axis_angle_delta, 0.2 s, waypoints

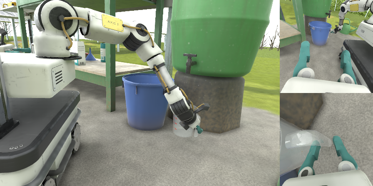R 185 -711 83, 38 -61 -70, -91 -38 -17, 30. L 417 110 380, -11 -99 -7, -98 12 -14, 72. Camera -507 -368 453, 95 -11 -29, -10 -99 4

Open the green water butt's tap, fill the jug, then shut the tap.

right position: 0.0 0.0 0.0; rotation: -0.29 0.74 -0.60 0.1
left position: 0.0 0.0 0.0; rotation: -0.46 -0.89 0.02 0.1
